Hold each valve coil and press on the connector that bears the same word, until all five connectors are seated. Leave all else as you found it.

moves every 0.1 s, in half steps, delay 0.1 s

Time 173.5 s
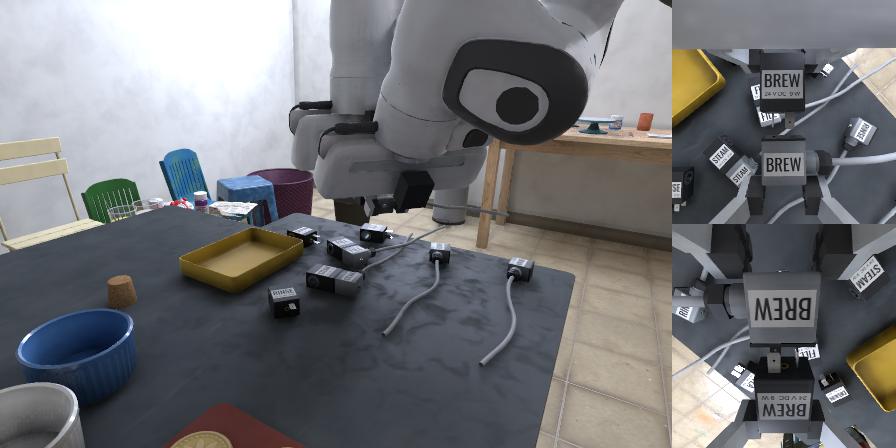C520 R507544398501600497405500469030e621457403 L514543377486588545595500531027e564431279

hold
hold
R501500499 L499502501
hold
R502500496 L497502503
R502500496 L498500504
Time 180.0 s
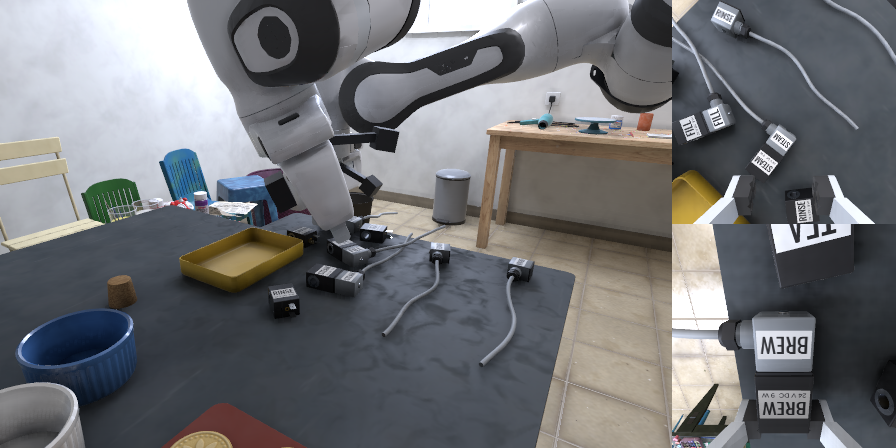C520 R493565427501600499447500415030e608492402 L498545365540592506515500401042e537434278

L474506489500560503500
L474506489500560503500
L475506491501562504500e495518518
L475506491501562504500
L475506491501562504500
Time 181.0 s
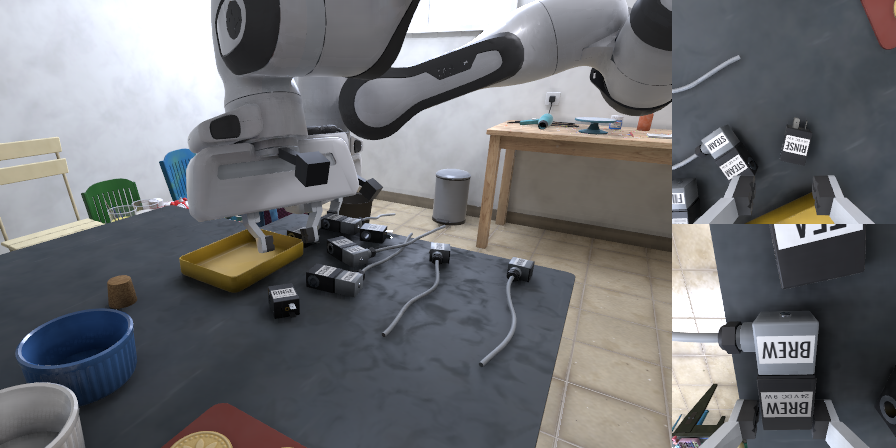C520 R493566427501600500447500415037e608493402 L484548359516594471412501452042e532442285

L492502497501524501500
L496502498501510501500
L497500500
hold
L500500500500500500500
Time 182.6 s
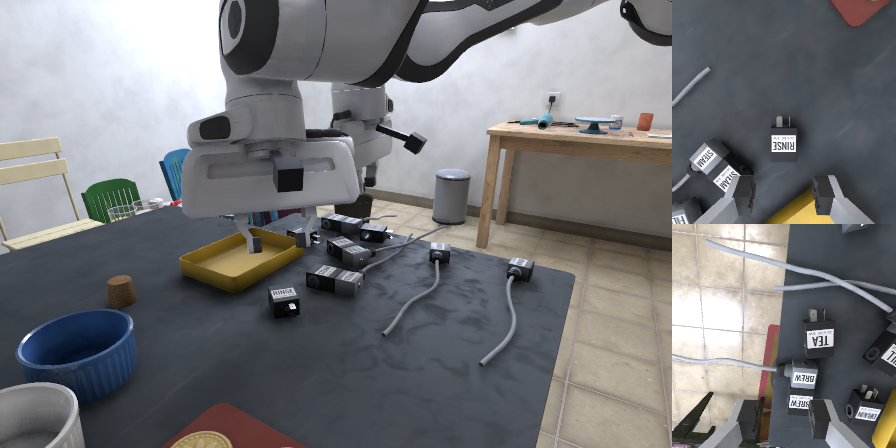C520 R515548420514599494459500409037e624463413 L482549358511595469405500468042e532442284

R556502413492482480500
R549506411492484480500
R543506417492484480500
R529504435495488486500
R517504457496492490500
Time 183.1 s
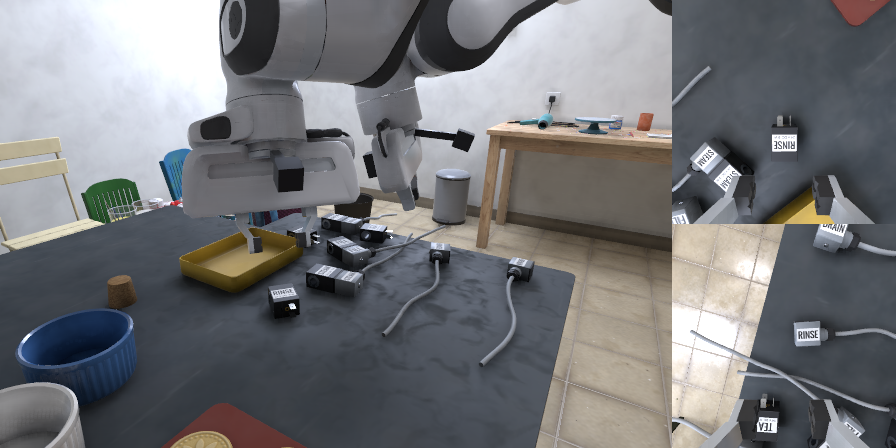C520 R529548398532595492475500403037e625457409 L482549358511595469405500468042e532442284

R508502479
R502502493
hold
hold
R501514499 L500514500
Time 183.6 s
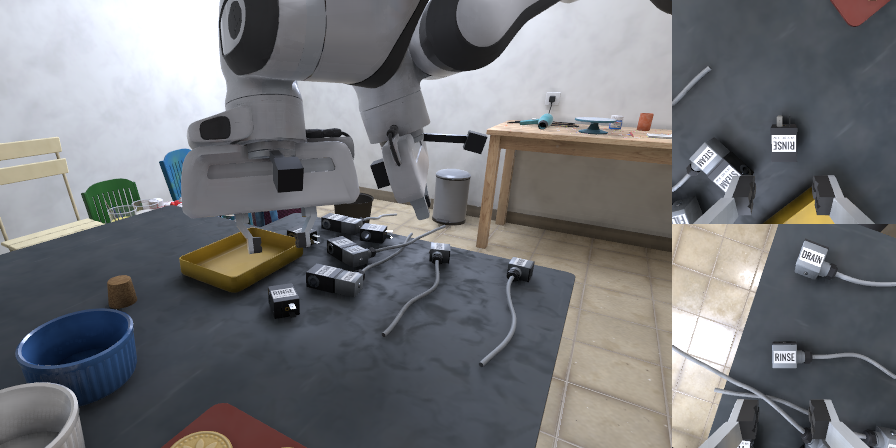C520 R531549394535593492477500403037e625457408 L482549358511595470405500468042e532442284

R501528499 L500528500
R500542500e491524511 L500542500e499516517
R500546500 L500548500
R501548499 L501548501
R501542499 L499542499
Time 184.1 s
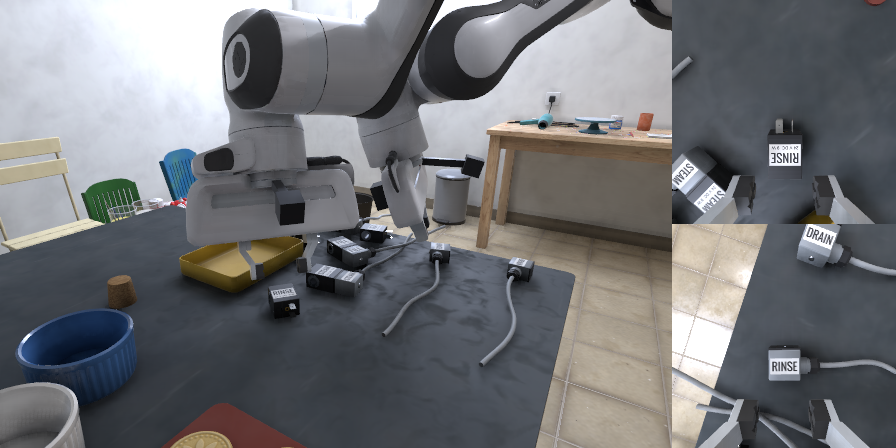C520 R531560394535593492477500403037e622463410 L482560358511595469405500468042e530446288

R506534497 L500532500
R507524499 L501524501
R509514498 L500514500
R507506499 L499508499
R503502500
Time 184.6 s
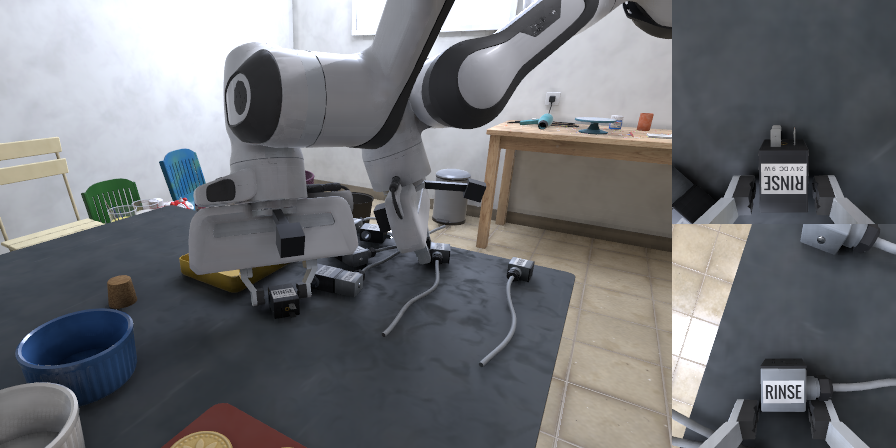C520 R533566393535593492477500403037e622465411 L482566358511595469405500468042e529449290

hold
hold
R500500500500500500479 L501500501500500500477
hold
hold
hold
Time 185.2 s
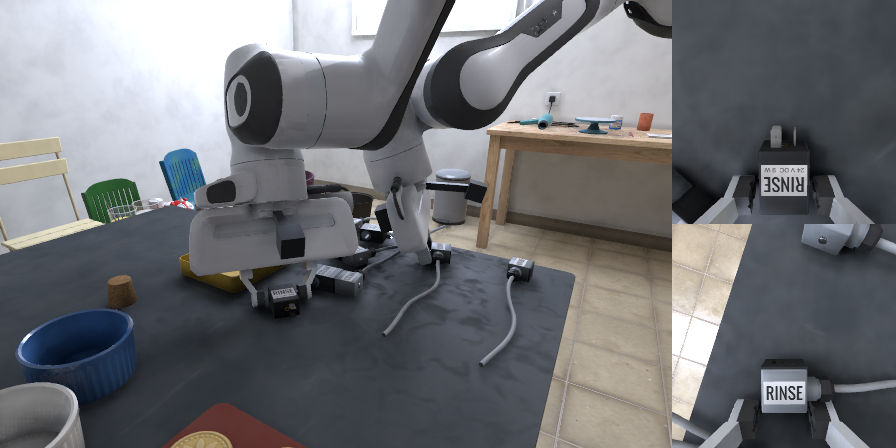C520 R533566393535593492477500403028e622465411 L482566358511595469405500468041e529449290

hold
hold
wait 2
R500488500 L500488500
R500474500 L501476499
R500454500 L502462496500492500500
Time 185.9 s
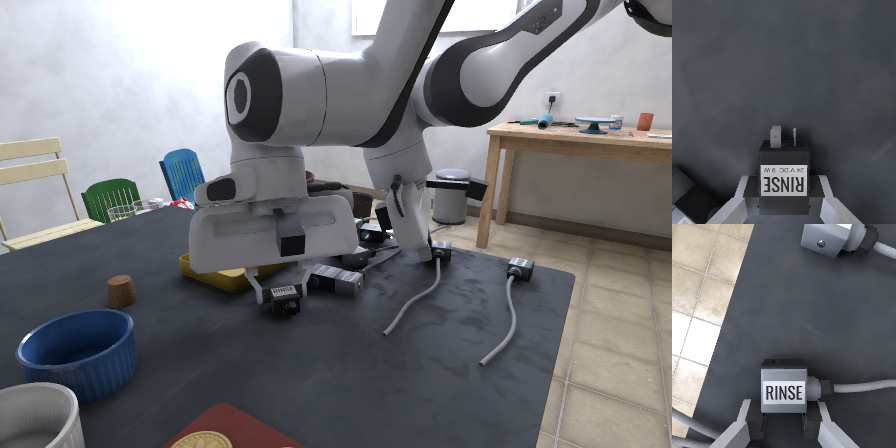C520 R533564393535593492477500403027e622464411 L482564358511595469405500468030e529449290

R500442500 L505456493500482500500
R500432500 L507448490500472500500
R499432499500502500500 L509444489499464499500
R496444493499514499500 L509448486499456499500
R492460486499528499500 L510454485499452499500
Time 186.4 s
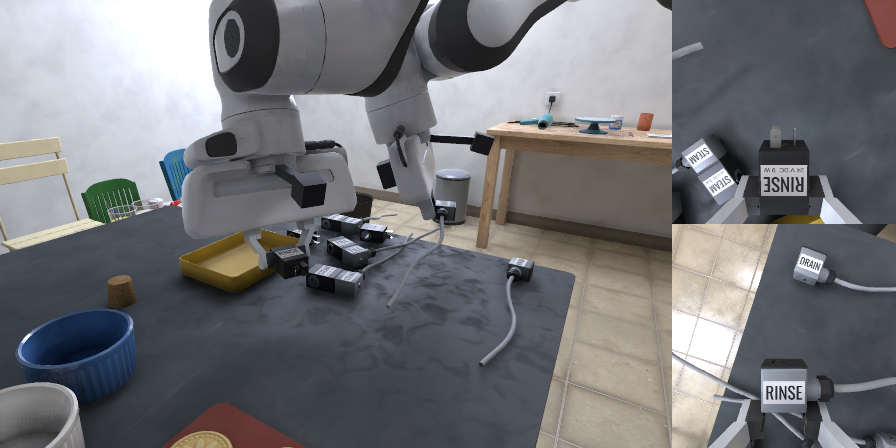C520 R533546392534594490472500404027e627455409 L484549355519595474419500441030e532440282

R488480478499542499500 L512464483500450500500
R486494473500552500500 L512474483500450500500
R484500468500558500500 L512488483500450500500
R483498470499560501500 L512496483500448500500e513484482
R483500470499560501500 L512500483501450499500e515484484
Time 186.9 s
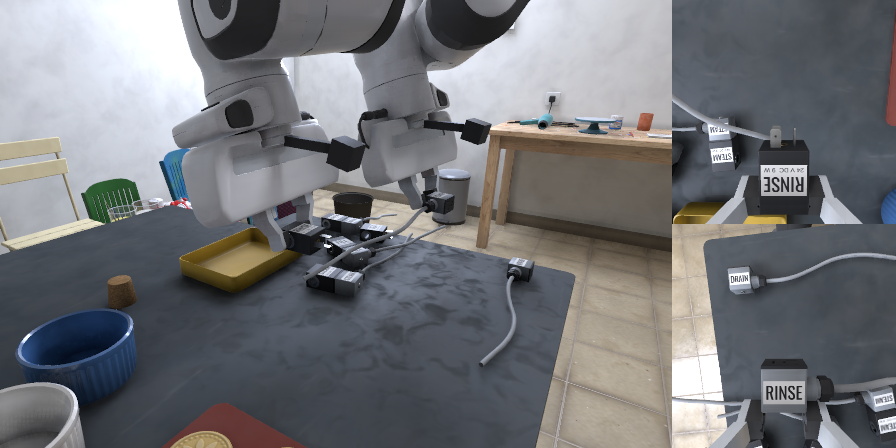C520 R529543385526593475429501430027e628453408 L488544351529595486459500409030e536434276

R483500470499560501500 L510498485501450499500
R483500467500558500500 L510500485500450500500
R483498470501558501500 L512500483500450500500
R483500470500560503500 L512500483500450500500
R483500470500560503500 L510498485500450500500
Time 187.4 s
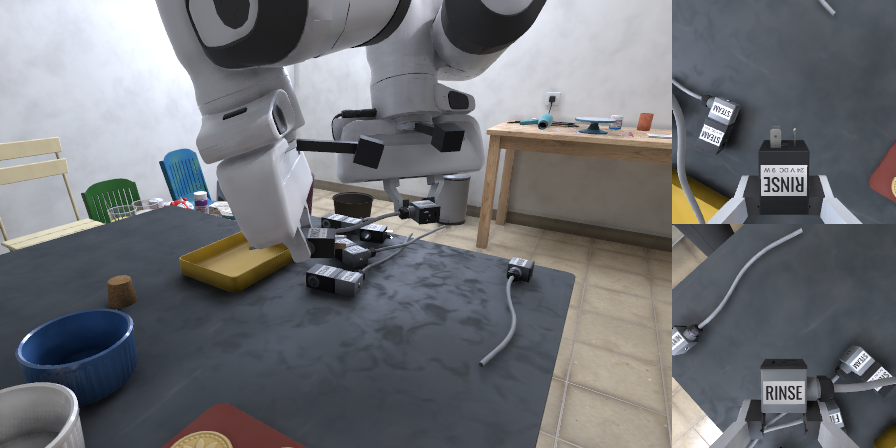C520 R524543377509593466403501476027e629449406 L491544347532595501503500400030e538430271

R481500468500560500500 L510498485500450500500
R481500468500560500500 L512500483500450500500
R483500470501558501500 L512500486500452500500
R481500468501558501500 L513500488499454501500
R479500465501556501500 L514500492499456501500
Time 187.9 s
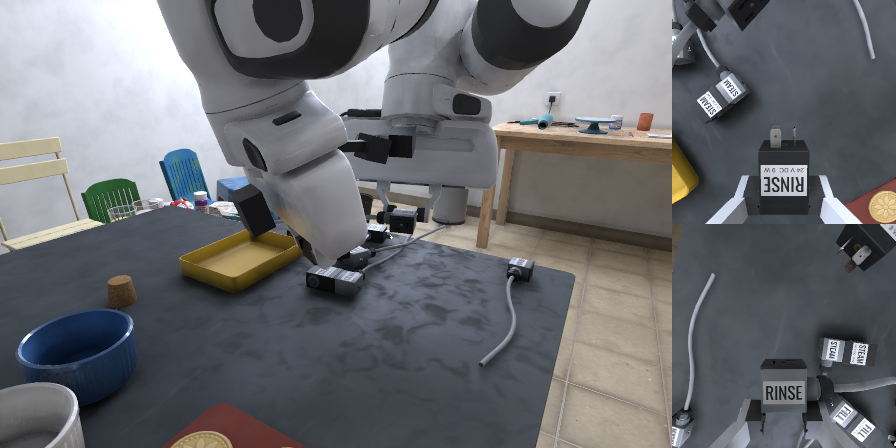C520 R519543367486593467409501541027e630443398 L494544342527595518554500416030e543424262

R476500462501550501500 L517500498500462500500
R476500468501536501500 L520500504500472500500
R480500475501522501500 L518500508500480500500
R487498482501512501500 L514500509500490500500
R492500488 L507500507
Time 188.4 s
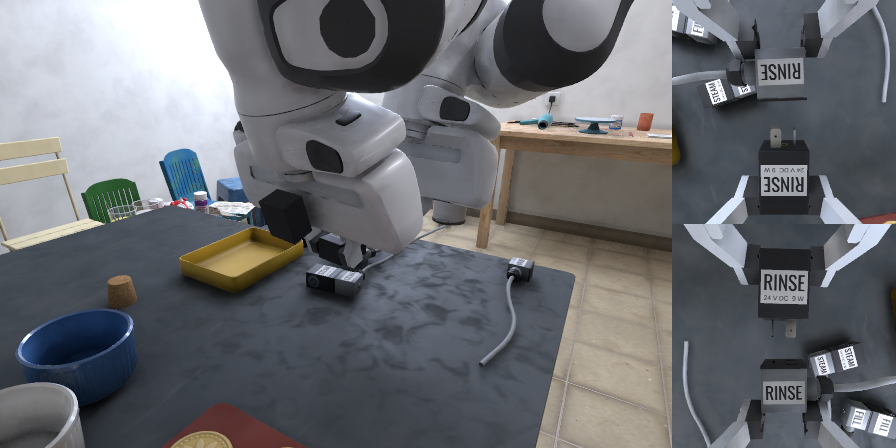C520 R513543360476593473426500567027e627442390 L499544343522595524574500432030e546423260

R496500496
L501500501500500500500
hold
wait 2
R500500497
L501498501
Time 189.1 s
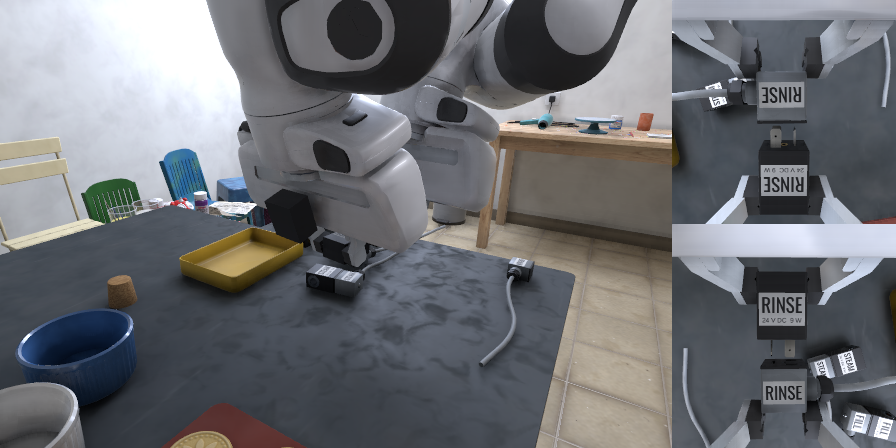C520 R512543359476593474426500567027e627442389 L499544344522595524574500433030e546423260

R499500496 L503498503
R497500497 L504500504
R497500497 L504500504
R496500496 L503500506
R495500494 L504500504
